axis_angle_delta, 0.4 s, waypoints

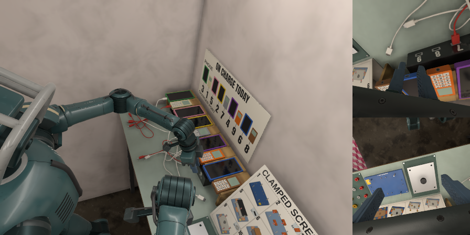R 362 -206 268, 0 0 -100, 0 100 0, 110. L 574 65 112, 29 -16 -94, 58 82 4, 23. Base. Camera 257 -405 866, 30 68 -67, 94 -33 9

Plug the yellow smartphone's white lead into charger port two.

right position: 0.0 0.0 0.0
left position: 0.0 -7.1 -5.4; rotation: 0.02 -0.06 -1.00 13.1
base: 0.0 0.0 0.0
